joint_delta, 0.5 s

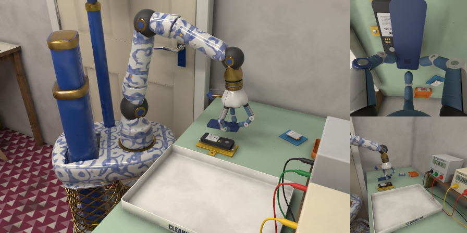R joints -23 8 -58 106 5 62 -60, 411 -218 78, 10 -11 -99, 91 40 5, 41, tips 0 -37 137, 26 17 133, -15 9 128. Torso joints 292. Base. Camera 53 -1119 698, 13 84 -52, 99 -16 -1

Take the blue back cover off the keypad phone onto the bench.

R455641554353574610566486t500509496i495489496m498501501 B500500500
